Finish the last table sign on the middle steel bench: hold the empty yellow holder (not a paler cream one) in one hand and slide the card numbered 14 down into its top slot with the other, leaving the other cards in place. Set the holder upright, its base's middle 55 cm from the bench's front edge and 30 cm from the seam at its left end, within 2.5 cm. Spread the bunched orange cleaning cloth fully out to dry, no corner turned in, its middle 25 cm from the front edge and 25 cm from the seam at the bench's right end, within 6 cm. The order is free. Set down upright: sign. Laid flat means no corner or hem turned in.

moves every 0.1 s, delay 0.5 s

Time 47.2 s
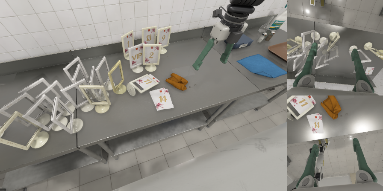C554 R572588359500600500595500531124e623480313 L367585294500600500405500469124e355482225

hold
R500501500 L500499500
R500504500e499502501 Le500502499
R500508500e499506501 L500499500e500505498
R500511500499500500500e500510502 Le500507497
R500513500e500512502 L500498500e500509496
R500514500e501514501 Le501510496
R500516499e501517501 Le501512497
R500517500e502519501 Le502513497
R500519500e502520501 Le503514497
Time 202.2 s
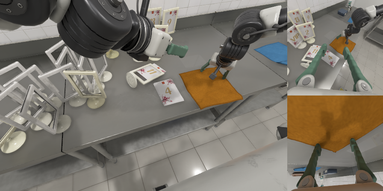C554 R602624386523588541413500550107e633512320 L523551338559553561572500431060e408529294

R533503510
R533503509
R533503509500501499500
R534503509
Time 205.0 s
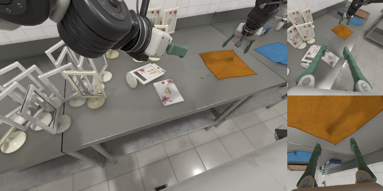C554 R640607422524588541414500552106e630511322 L523551338559553561572500431060e408529294

R488465469499489500500
R492479480498493500500
R497493493
R500500500
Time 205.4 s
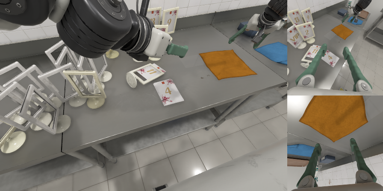C554 R635593409518588544407500538106e645506306 L523551337559553561572500431060e407529294

hold
R501500500500500501500
hold
hold
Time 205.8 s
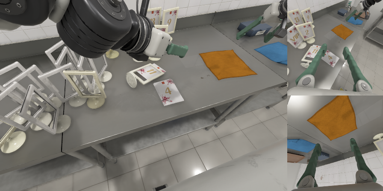C554 R630577395510588547402500521106e653507295 L523551338559553561572500431060e407529294

hold
hold
hold
hold
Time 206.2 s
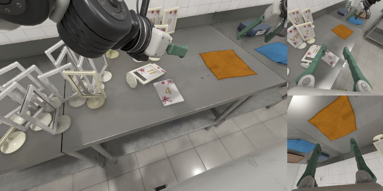C554 R630577395510588546402500521106e653506295 L523551337559553561572500431060e407528293

hold
hold
hold
hold
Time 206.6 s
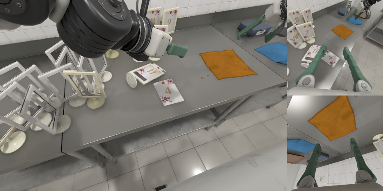C554 R630577395510588546402500521106e653506294 L523551337559553561572500431060e407528294

hold
hold
hold
hold
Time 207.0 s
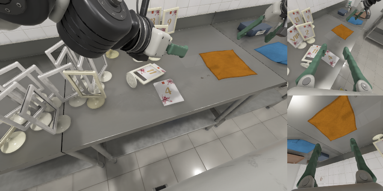C554 R630577395510588546402500521106e653506295 L523551337559553561572500431060e407528294

hold
hold
hold
hold
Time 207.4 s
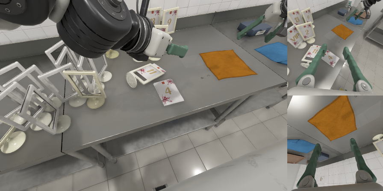C554 R630577395510588546402500521106e653506295 L523551337559553561572500431060e407528294

done
